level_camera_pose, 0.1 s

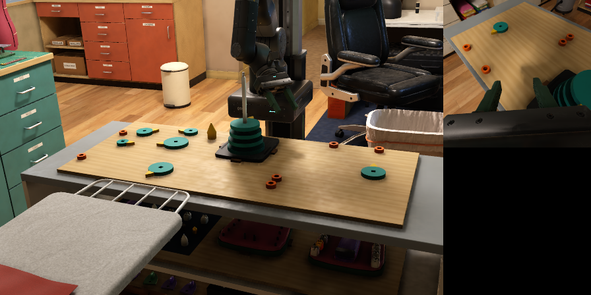R 176 532 1588, 36 62 -70, -88 -2 -47, 54. Base. Camera 662, -2 38 92, 100 5 0
R544633647536562430412498453054 B500500500

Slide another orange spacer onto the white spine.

R558639644545562436419499442044
